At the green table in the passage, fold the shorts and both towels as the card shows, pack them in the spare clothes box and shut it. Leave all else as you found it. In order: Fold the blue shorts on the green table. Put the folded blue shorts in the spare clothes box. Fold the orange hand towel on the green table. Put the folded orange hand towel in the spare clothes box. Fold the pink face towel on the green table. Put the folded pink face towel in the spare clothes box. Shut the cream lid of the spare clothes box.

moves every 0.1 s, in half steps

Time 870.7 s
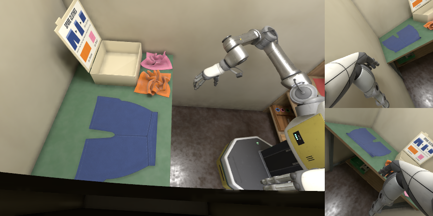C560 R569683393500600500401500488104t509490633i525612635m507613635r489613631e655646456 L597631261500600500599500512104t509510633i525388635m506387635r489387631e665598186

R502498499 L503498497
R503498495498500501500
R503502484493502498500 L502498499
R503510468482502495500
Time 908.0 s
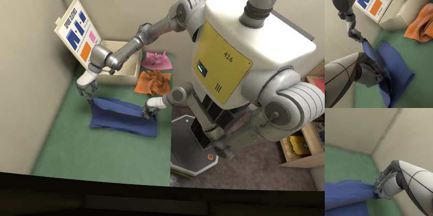C560 R410677367489598483430480432000t517542633i524556635m503550634r489550631e484649463 L492691349486595473596506473000t520444630i525430635m506432634r489435631e581682304

R501530537497502497500t503527487 L503518524495500497500t501481489
R503530537497500497500t503527487 L503518524494500495500t501481489
R502532533497500497500t503527487 L504520520494502495500t501481489
R501534531t503527487 L503520518494502495500t501481489
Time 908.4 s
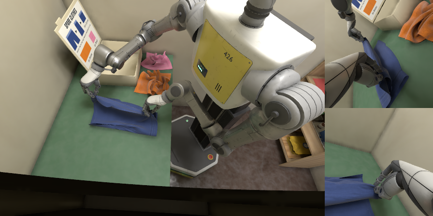C560 R410684374491598481429480433000t517542633i524556635m503550634r489550631e489648468 L492695354489595469596502472000t520444630i525430635m506432634r489435631e579682308

R502534527499502498500t503527487 L503520518494500495500t501481489e485498507
R502538527499502496500t503527487 L503522518494500495500t501481489e473498494
R501538525497502497500t503527487 L503524516494500495500t501481489e469498487
R501540523497500497500t503527487 L502524514494500495500t501481489e475498495
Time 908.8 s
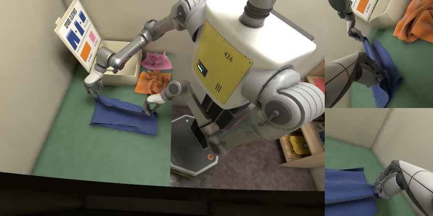C560 R410693381494598479427481434000t517542633i524556635m503550635r489550631e493648470 L492701358492593465596497471000t520444630i525430635m506432634r489435631e575681307

R500538519497500497500t503527487 L504524513496500495500t501481489e481498500
R500538519499500496500t503527487 L504524511496500495500t501481489e480498498
R500540515499502496500t503527487 L503524510494500495500t501481489e478496496
R502542512t503527487 L502524508494500495500t501481489e478496496
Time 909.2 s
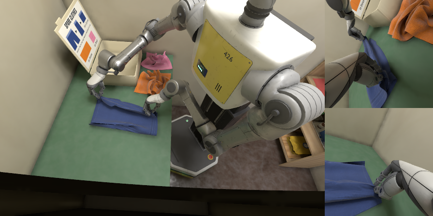C560 R410703385497597477426482435000t517542633i524556635m503550635r489550631e495649471 L492706361495592461596493471000t520444630i525430635m506431634r489435631e570681307

R501542510499500496500t503527487 L504526505494500495500t501481489e478496496
R500538506497500497500t503527487 L504524505496500495500t501481489e480496496
R499520503t503527487 L503514501497500497500t501481489e487498498
R502504499t503527487 Lt501481489
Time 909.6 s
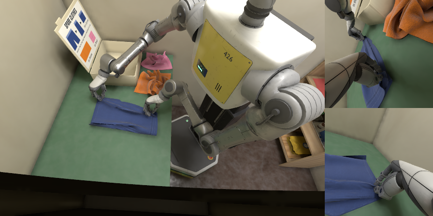C560 R410711386499597476426483435000t517542633i524556635m503550635r489550631e495650470 L492711362498591458595489471000t520444630i525430635m506431634r489435631e566680306

Rt503527487 Lt501481489
R502496499t503527487 Lt501481489
Rt503527487 Lt501481489
Rt503527487 Lt501481490
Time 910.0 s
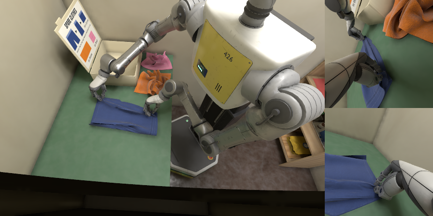C560 R410711386499597476426483435000t517542633i524556635m503550635r489550631e495650470 L492711362498590458595489471000t520444630i525430635m506431634r489435631e566680306

R501498496498500501500t503527487 Lt501481490e492498496
R501498489496500501500t503527487 L503500497496500499500t501481489e482496491
R500498485494500502500t503527487 L503500495494500500500t501481489i498519494e478496490
R500500485494500500500t503527487 L505500494494500500500t501481489e478496490
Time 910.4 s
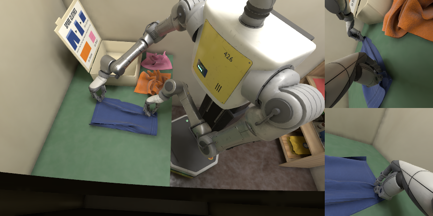C560 R409711384499596472426481436000t517542633i524556635m503550635r489550631e495651469 L492711362498589455595488472000t520444631i525430635m506431634r489435631e563679305

R500500485492500500500t503527487 L504502492494500500500t501481489e478494490
R499500484492500500500t503527487 L504502492494500500500t502481489e479494492
R500500485492500502500t503527487 L503502495494498500500t502481489e479494492
R500498487494500502500t503527487 L503502495t502481489e479494492
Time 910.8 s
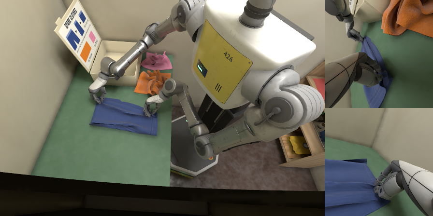C560 R409712381498594467426477437000t517542633i524556635m503550635r489550631e495652468 L492711361497587451595487472000t520444631i526430635m506431634r489435631e559678303

R500498492t503527487 L503500495496500499500t502481489
Rt503527487 L503500497498500501500t502481489
Rt503527487 Lt502481489
Rt503527487 Lt502481489
Rt503527487 Lt502481489
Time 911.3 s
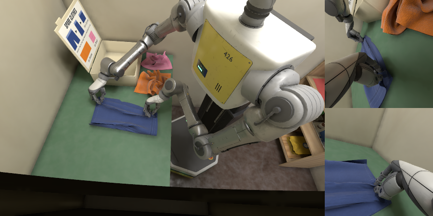C560 R409712381498594466426476437000t517542633i524556635m503550635r489550631e495652467 L492712360497587450595487472000t520444631i526430635m506431634r489435631e557678302

Rt502524489i498484492m503493496r500503501 Lt501483491i497518494m500506498
Rt500511495i500496497m503503499r500507501 Lt499498498i498510497m500501499r500495500
Rt498491501i500512500m503519501r500521501 Lt496521503i499498500m500494501r500490500
Rt497481502i497518501m500523500r500527501 Lt495527503i500493500m500491501r500490500
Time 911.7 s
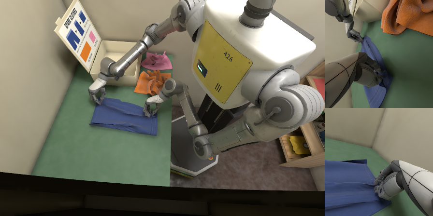C560 R409712381498594466426476437000t518543632i526558635m506556635r489558632e495652467 L492712360497587450595487473002t519448631i525431635m507430634r489430631e557678302

Rt496478502i499521500m500520500r500519500 Lt495532503i500490500m500491501r500491500
Ri500514500m500513500r500509499 Lt497518501m500495500
R504498499t499494500i500506500m500505500r500502499 Lt499507500i500495500m500499500r500498500
Rt500498500 L502498499
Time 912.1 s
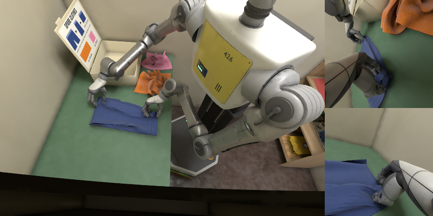C560 R409712381498594466426476437039t514523634i525578635m507578635r489577632e495652467 L492712360497587450595487473039t514477634i525422635m507422635r489422632e557678302

hold
hold
hold
Li500500501
hold
hold
Rt500500501
Li501500500
Rt500501500 Li500501500
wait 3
Li501500499
hold
R503498497 L503500497
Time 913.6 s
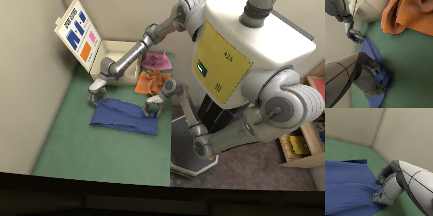C560 R409712380498594466426476437037t514524634i525577635m507578635r489578632e495652467 L492712360497587450595487473038t514476634i525423635m507422635r489422632e557678302

R505498496
hold
Li499500500
hold
R502496499 L502498499i499500501
R500486500 L503488501504498501500t500501500i500498501e486496494
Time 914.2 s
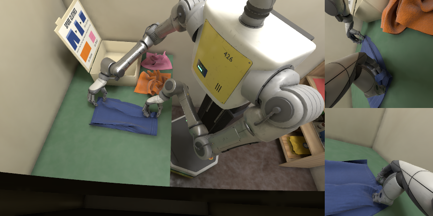C560 R409712380498594466426476437037t514524634i525577635m507578635r489578632e495653467 L492712360497587450595487473038t514476634i525423635m507422635r489422632e558678302

R497474503502500499500 L504478505509498501500t500496500i500501500m500502500r500504500e475492487
R495468506506500500500 L504472507513496500500t500500501i501500500m500501500r500500499e472490484
R497464505506500500500 L506468506515496500500i500501500r500499500e482492489
R503462501506498500500 L506466505515496502500t500502500m500499500e498498494
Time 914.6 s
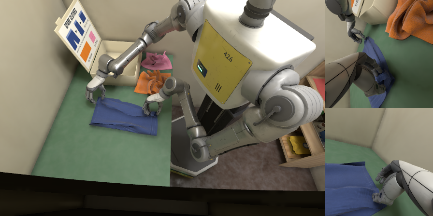C560 R408706381499595469426478437037t514524634i525577635m507578635r489578632e494650469 L493706362498591458596490474037t514476634i525422636m506423635r489423631e553676298

R504460499508498500500 L506466500516494503500e507502496
R506458494511496501500 L507466496516494503500
R508460493511496501500 L508466491516494505500
R512462490511496501500 L508468487516494505500
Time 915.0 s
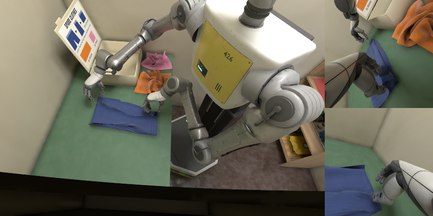C560 R409698381499597476427483433037t514524634i525577635m507578635r489578632e491647470 L494699362497595469597496477038t514476634i525423636m507422635r489422631e556677296

R517460486511496501500 L509468482516494505500
R522460483510496499500 L508470479514494506500
R524464482510494499500 L507470477514494506500
R525466480510494499500 L509474474514496506500
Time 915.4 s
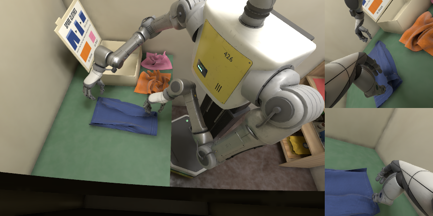C560 R413690378499599484430488430037t514524634i525577635m507578635r489578632e488644471 L495693358494598481598502481038t514476634i525423636m507422635r489422631e561678292

R527468479509496501500 L509478474514496504500e506496460
R527472479509496501500 L508480472514496504500e501494458
R527476479508496500500 L508482472511496503500e510498465
R518484484 L507488481507496502500
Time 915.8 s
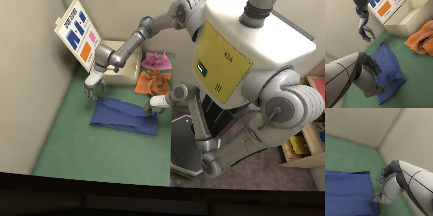C560 R418684374499600491432493427037t514524634i525577635m507578635r489578632e485643470 L496689353492599491599507485038t514476634i525423636m507422635r489422631e563677283

hold
hold
R503498501
L502498499
